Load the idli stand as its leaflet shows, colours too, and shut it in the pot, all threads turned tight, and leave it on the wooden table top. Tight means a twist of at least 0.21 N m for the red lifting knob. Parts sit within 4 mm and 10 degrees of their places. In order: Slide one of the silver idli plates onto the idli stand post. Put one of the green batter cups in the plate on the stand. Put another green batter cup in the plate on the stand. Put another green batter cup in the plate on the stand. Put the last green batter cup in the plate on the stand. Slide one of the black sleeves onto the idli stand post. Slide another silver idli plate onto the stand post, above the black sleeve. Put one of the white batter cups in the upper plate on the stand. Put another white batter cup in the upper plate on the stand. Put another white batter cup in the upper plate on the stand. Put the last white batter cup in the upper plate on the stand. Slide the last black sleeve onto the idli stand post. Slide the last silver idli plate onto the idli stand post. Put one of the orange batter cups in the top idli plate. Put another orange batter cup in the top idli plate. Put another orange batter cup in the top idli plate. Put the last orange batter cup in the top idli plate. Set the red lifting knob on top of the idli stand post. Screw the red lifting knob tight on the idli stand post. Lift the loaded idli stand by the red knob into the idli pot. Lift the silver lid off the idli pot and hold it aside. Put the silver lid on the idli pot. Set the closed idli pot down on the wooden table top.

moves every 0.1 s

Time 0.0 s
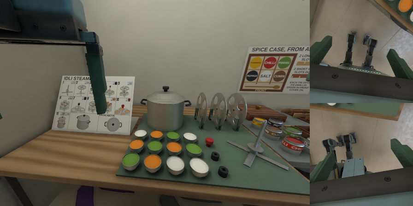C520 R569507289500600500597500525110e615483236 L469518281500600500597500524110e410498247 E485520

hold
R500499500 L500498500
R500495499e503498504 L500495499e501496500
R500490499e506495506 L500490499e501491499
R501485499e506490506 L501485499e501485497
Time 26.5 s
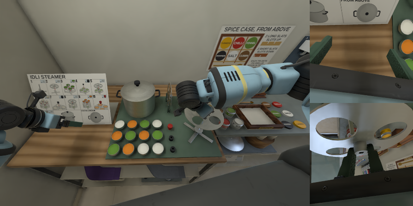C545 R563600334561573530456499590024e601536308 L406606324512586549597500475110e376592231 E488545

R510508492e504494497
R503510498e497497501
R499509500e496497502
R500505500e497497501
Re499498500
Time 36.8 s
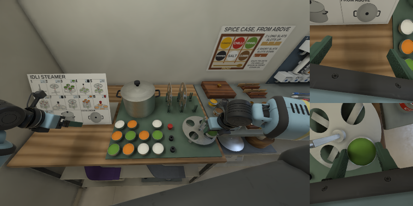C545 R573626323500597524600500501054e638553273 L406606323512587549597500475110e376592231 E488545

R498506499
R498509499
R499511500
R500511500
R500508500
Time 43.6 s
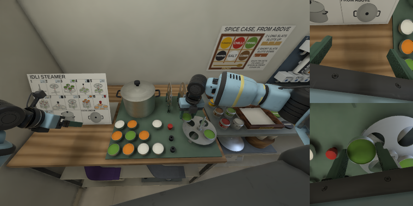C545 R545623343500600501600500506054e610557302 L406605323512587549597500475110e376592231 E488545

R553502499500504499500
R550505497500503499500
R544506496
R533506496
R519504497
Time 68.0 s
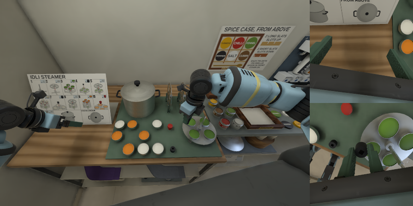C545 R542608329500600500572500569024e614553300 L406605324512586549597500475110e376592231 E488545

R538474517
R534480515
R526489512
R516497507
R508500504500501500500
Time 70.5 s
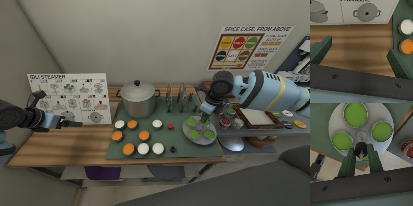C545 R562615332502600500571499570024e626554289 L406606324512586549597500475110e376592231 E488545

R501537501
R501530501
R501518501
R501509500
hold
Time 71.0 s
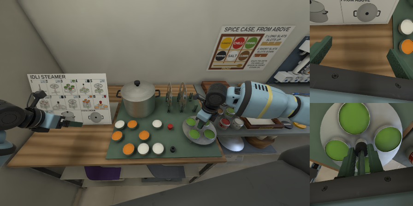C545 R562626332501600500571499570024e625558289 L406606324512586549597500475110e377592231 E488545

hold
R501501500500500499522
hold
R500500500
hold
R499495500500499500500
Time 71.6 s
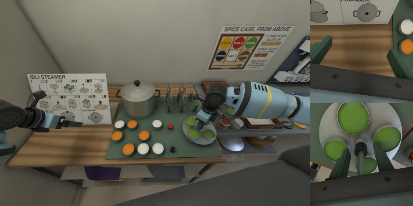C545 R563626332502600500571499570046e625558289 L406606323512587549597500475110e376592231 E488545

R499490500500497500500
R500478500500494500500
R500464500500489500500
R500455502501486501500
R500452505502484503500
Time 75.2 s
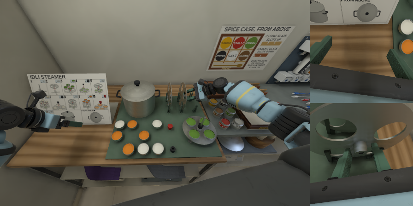C545 R548621384424559527499458591035e611573297 L406605323512587549597500475110e376592231 E488545

hold
hold
hold
hold
R500494500
R500486500
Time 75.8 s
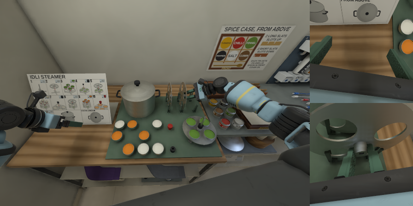C545 R548620384424559527499458591024e611573297 L406606323512587549597500475110e376592231 E488545

R500473500
R501464499500500499500e510480500
R504462495500500494500
R506465490500500488500
R511474484500499481500
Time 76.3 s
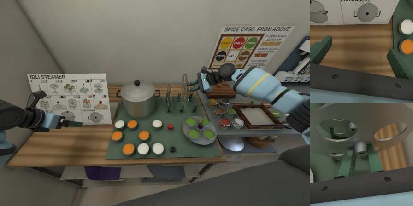C545 R550602381433569527493458591024e617562296 L406606323512587549597500475110e376592231 E488545

R511481480500499476500
R511487479500500474500
R510488479500500473500
R508490478500500473500e498478504
R505491478500500473500e494480507
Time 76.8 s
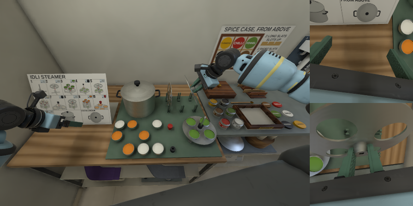C545 R555596370473592528474465590024e620549295 L406606323512587549597500475110e376592231 E488545

R502492477500500473500e489483510
R500494477499500473500
R498496477500500473500
R497501475500499472500
R496503473499499472500
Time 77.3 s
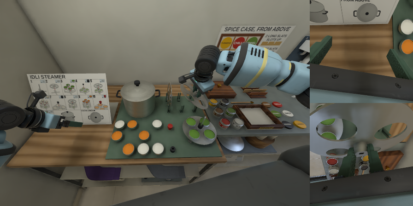C545 R555593358521593529460481590024e612542302 L406606323512587549597500475110e376592231 E488545

R496505472499500473500e471492517
R496510471500500474500e467489517
R495512472500500475500e465485516
R496511477499500480500e468485513
R498507485499500487500e477488508
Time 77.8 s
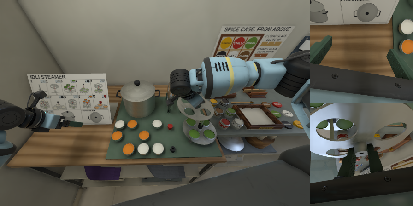C545 R554598345556577530456497590024e596536310 L406606323512587549597500475110e377592231 E488545

R499504492500500494500e487494504
R500501497500500498500
R500500499
hold
R499500500
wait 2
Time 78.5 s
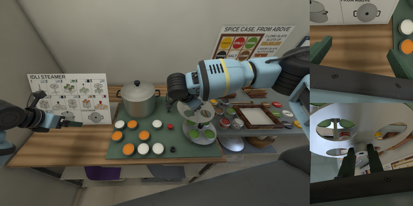C545 R554599343560574529456500590024e593535311 L406606323512587549597500475110e376592231 E488545

R499500500
hold
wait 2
R503500497
R508500492500500499500e506493497
R514501487e510483494
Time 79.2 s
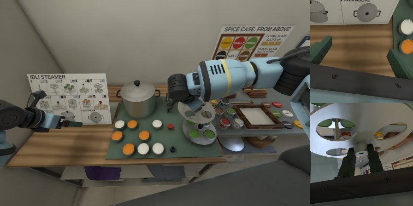C545 R555599341560574529456500590024e594534310 L406606323512587549597500475110e376592231 E488545

R518501482501500500500e512482492
R521502480e515489491
R520504482e518497491
R512507489e509503496
R505510496500500499500e502504500
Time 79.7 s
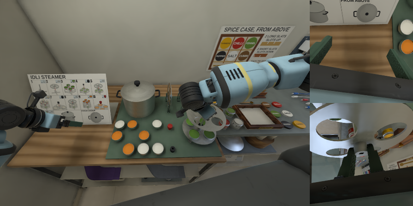C545 R564601334560574530456499590024e601529307 L405606324512586549597500475110e376592232 E488545

R501510499
R499505501
R500505499
hold
hold
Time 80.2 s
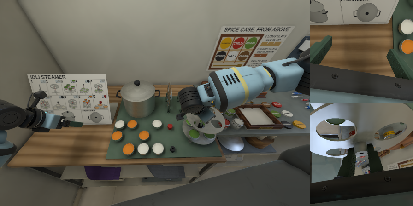C545 R565605333561573530456499590024e601531307 L406606324512587549597500475110e376592231 E488545

hold
R500503500
R500508500
R500516500
R500523500
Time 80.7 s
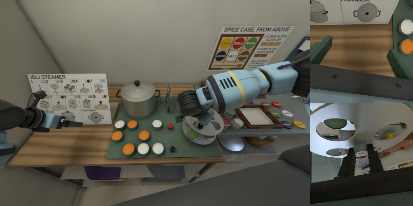C545 R564610333561573530456500590024e600533308 L406606324512587549597500475110e377592231 E488545

R500528501
R501528501
R501522500
R501514500
hold
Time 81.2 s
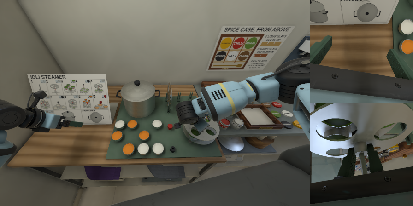C545 R564621333561574530456499590024e598541310 L406606324512587549597500475110e377592231 E488545

hold
hold
R501501501500500500540
R501501501500500500540
R501501500500500500540
R500500500500500500530
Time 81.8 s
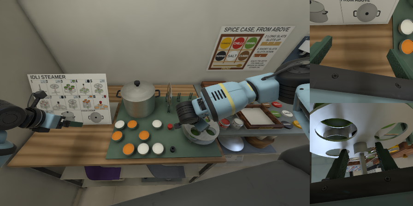C545 R565621333560574530456499590061e598541310 L406606324512587549597500475110e376592231 E488545

hold
hold
R497497499
R494493497
R486487495501503501500e490492504
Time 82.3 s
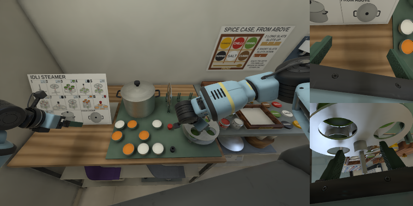C545 R563619332560574530456499590070e597540310 L406606324512587549597500475110e376592231 E488545

R476482494502507503500e484491506
R470483496504513507500e483495506
R469491500506519510500
R471499503507522512500
R473502504507523512500
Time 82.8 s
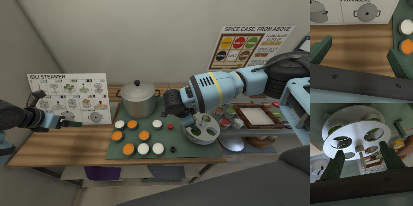C545 R547613331556581520487485598070e589539313 L406605323512587549597500475110e376591231 E488545

R475503505507523512500
R476504505508522512500
R477505504508522513500
R477505504507523513500
R478506504507522513500e496505501
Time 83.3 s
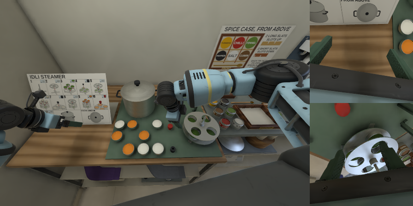C545 R534616334542590510533474591070e585543314 L406605323512587549597500475110e376591231 E488545

R479506505508522512500
R480506504508523512500
R480507504507523513500
R481507505508523513500
R482507505508523512500
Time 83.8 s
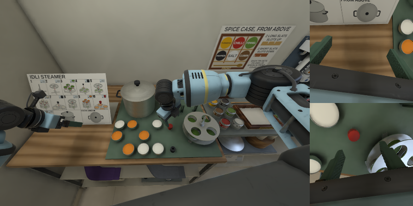C545 R525619336526596509570474567070e584548314 L406605323512587549597500475110e376592231 E488545

R482507505508523513500
R482508505507522513500e502507499
R482508505508523513500
R482508505508523512500
R480509506507522512500
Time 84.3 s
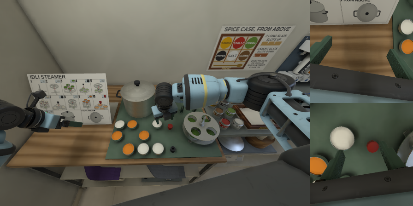C545 R514624339507598517597489523070e584553314 L406605323512587549597500475110e376592231 E488545

R476511507507521512500
R478511507506517510500
R482510505504510506500
R489506503502505502500
R495502501
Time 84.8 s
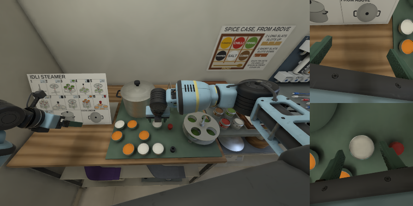C545 R505629341500597524600500501070e579559314 L406605323512587549597500475110e376592231 E488545

R499500500
hold
hold
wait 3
R501500500
hold
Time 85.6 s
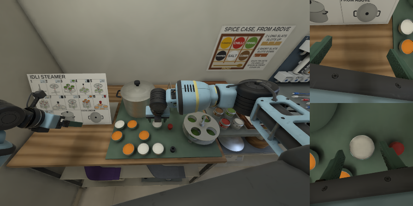C545 R505629342500597524600500501070e579559314 L406605323512587549597500475110e376592231 E488545

hold
hold
R500503500
R499507500
R499513500
R500516501e498505499
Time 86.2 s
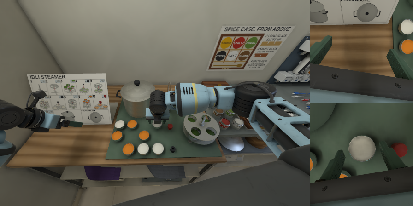C545 R505633342500597524600500501070e579560314 L406605323512587549597500475110e376592231 E488545

R501514501
R500509500
R500505500
hold
R500500500
hold
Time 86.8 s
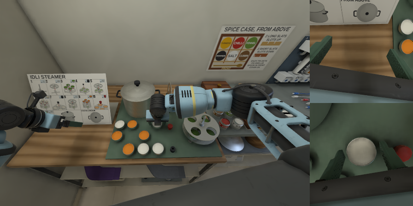C545 R505636342500597524600500501070e578562314 L406606323512587549597500475110e376592231 E488545

R500501500500500501460
R500501500500500501460
R500501500500500500460
R500501500500500500490
R500501500500500500490
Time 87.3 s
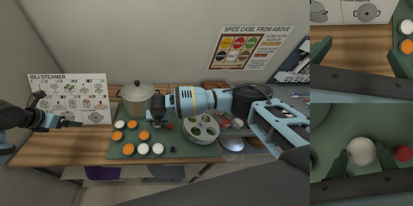C545 R505636342499597524600500501055e578562314 L406606324512587549597500475110e376592231 E488545

R500501500500500500490
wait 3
R500495500
R500488500
R501475500
R504466496
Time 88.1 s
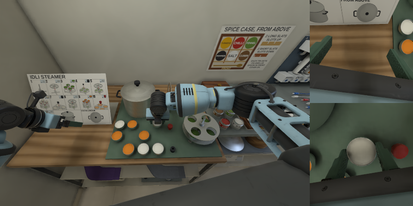C545 R505631342499597524600500501054e579560314 L406606323512587549597500475110e376592231 E488545

R514467487e519480499
R525474477e528482496
R534479472
R537482469
R538484470
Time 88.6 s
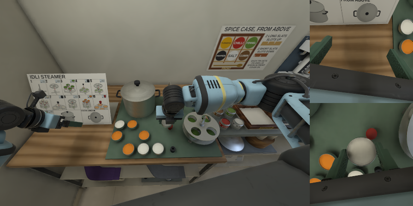C545 R518617330499597524600501501054e596552310 L406605323512586549597500475110e376592231 E488545

R540487473
R544490480
R549494487e546492471
R551498494e546493466
R550501499e543496463
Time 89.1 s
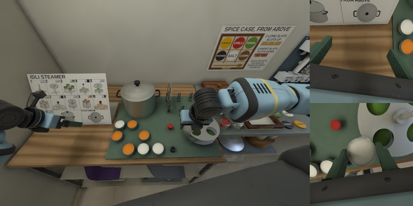C545 R543612321499597524600501501054e619548296 L406605323512586549597500475110e376592231 E488545

R551502501
R551503503
R546505504
R540506504
R529505504
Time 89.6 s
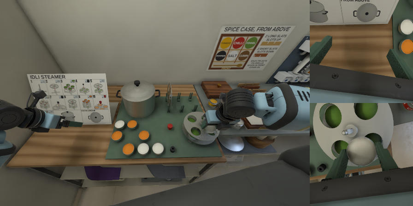C545 R568614322499597524600501502054e637548275 L406606323512586549597500475110e376592231 E488545

R517503503
R508502502
hold
hold
hold
R499503499
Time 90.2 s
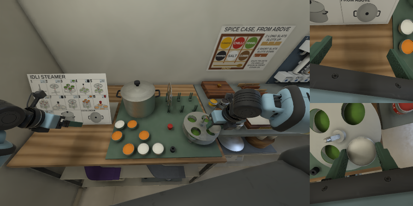C545 R573615323499597524600500501054e639548271 L406606323512587549597500475110e376592231 E488545

R498507499
R498511499
R498512499501500500500
R499511499
R500508500
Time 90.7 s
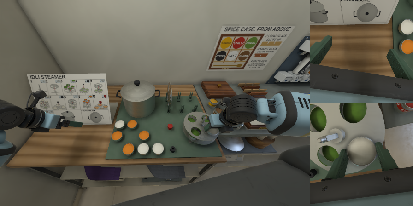C545 R572620322499597524600500501054e638550273 L406606323512587549597500475110e376592231 E488545

hold
R500501500
hold
hold
R500500500500500500515
hold
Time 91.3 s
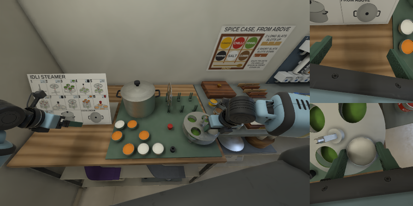C545 R572622323499597524600500501057e638550273 L406606323512587549597500475110e376592231 E488545

hold
hold
R500497500
R500491500
R496482499499499500500
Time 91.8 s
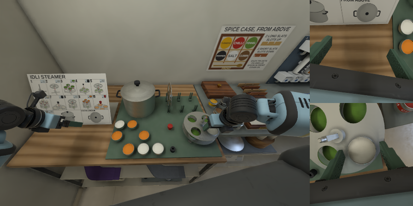C545 R572619323499597524600500501069e638549272 L406606323512587549597500475110e376592231 E488545

R489474497499497500500
R476476494498494499500e491491517
R462488491496491499500
R452500489494488498500
R449507487494488498500
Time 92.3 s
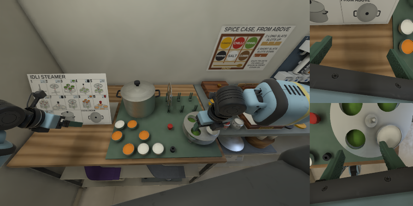C545 R554612318498598517599499517069e631547285 L406606323512587549597500475110e376592231 E488545

R449510487495488498500
R451512488495488499500e458505538
R451515488494489499500e455505535
R452516488495489499500
R452517488495488499500
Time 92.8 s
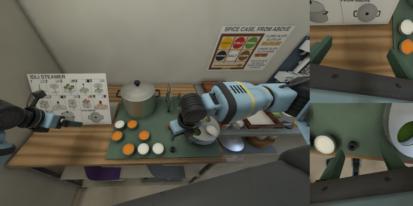C545 R527620311499600507592498538069e607551305 L406605323512587549597500475110e376591231 E488545

R452518488495488499500
R454518488496490499500
R458517489497492499500e455511513
R468514492498495500500e465508508
R479511495
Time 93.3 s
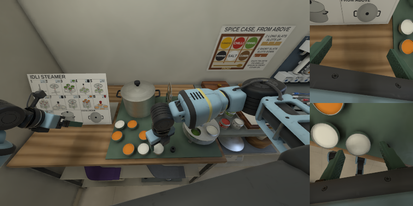C545 R506628306500600501586500551069e583557314 L406606323512587549597500475110e377591231 E488545

R489507497499499500500
hold
R499500500
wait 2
R501503500
R502507500
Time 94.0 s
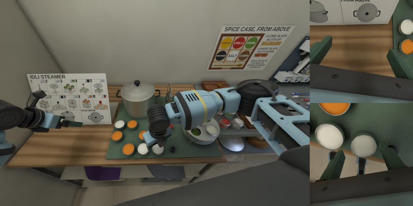C545 R504629305500600500586500552069e580559314 L406605323512587549597500475110e376592231 E488545

R503512500
R503515499500501500500
R502514499
R501509500
hold
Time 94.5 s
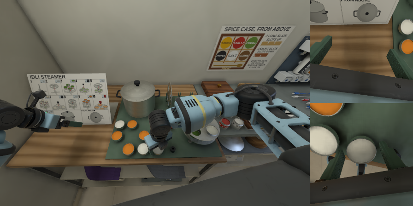C545 R505636305500600500586500551069e580563313 L406605323512587549597500475110e376592231 E488545

R500501500
hold
hold
R500501500500500500460
R500502500500500500460
R500501500500500500460
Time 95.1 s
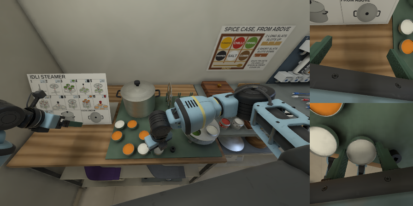C545 R505637305500600500586500551054e580563313 L406605323512587549597500475110e376592231 E488545

R500501500500500500490
R500501500500500500490
R500501500500500500490
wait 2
R500495500
R500487500
R501475501
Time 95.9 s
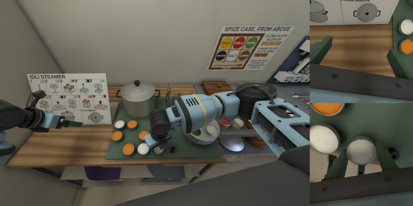C545 R505633305500600500586500551054e581562313 L406605323512587549597500475110e376592231 E488545

R503467504500501500500e506479502
R510469517500505500500e514478500
R518476530500510500500e521484497
R524482539499512500500e525488495
R525485541500513500500
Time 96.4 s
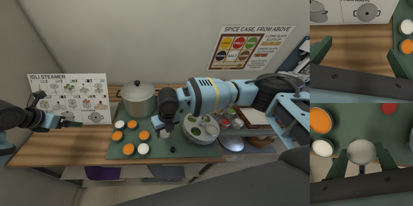C545 R512620317500600500592500540054e589553313 L406606323512587549597500475110e376592231 E488545

R525487541500513500500
R526488541500513500500
R528488541500513500500
R531489537501513500500
R538492528501511500500e523493490
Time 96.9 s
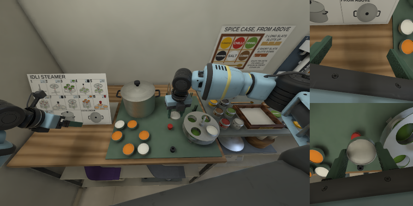C545 R529613340500600500599500514054e599550309 L406606323512587549597500475110e376592231 E488545

R545495518500509500500e529493486
R549498509500507500500
R550500503500506500500
R550502499500504500500
R550504498500503499500
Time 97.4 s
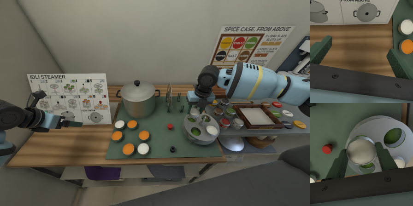C545 R556613343500600500600500503054e616548299 L406606323512586549597500475110e376592231 E488545

R546505497500502499500
R539506496500502500500
R528505497e516497484
R518503498
R508501499
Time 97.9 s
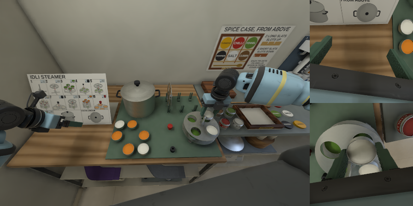C545 R572616342500600500600500501054e627548289 L406606323512587549597500475110e376592231 E488545

hold
hold
hold
R499503500
R499507501
R500511501
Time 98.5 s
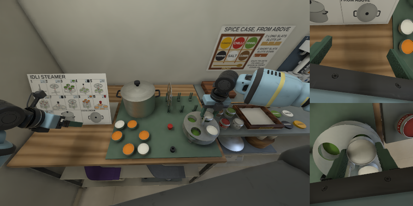C545 R572618342500600500600500501054e627549289 L406606323512587549597500475110e376592231 E488545

R500512500
R500511500
R500508500
R500504500
hold
